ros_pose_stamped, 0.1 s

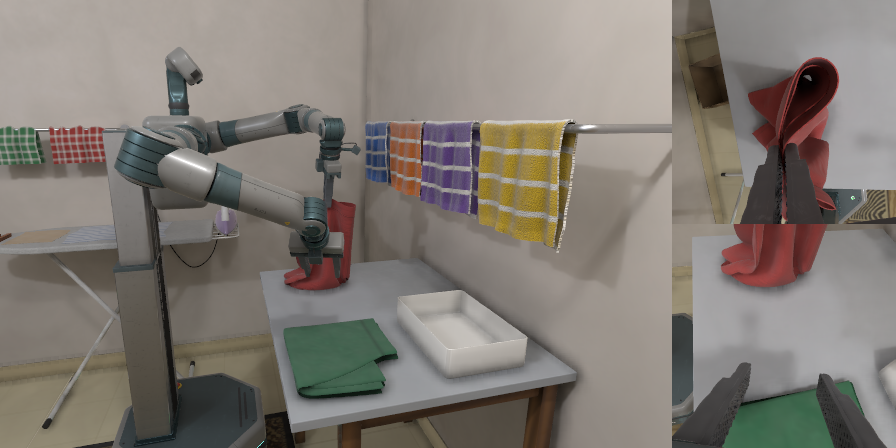R 429 -484 1000, 24 63 -74, 94 -35 0, 69. L 523 -152 1122, 0 28 -96, 0 -96 -28, 5. Base. Camera 199 -1506 1392, 25 94 -24, 97 -25 0
right_pose: {position: {x: 0.4286, y: -0.4844, z: 0.9997}, orientation: {x: -0.767, y: -0.531, z: -0.295, w: 0.204}}
right_gripper: {position: 0.0688}
left_pose: {position: {x: 0.5229, y: -0.1519, z: 1.1218}, orientation: {x: -0.990, y: 0.002, z: -0.001, w: 0.140}}
left_gripper: {position: 0.0053}
base: {forward: 0.0000, left: 0.0000, turn_left: 0.000}

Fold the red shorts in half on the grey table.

right_pose: {position: {x: 0.4287, y: -0.4843, z: 0.9998}, orientation: {x: -0.767, y: -0.531, z: -0.295, w: 0.205}}
left_pose: {position: {x: 0.5230, y: -0.1516, z: 1.1223}, orientation: {x: -0.990, y: 0.002, z: -0.001, w: 0.141}}
left_gripper: {position: 0.0000}
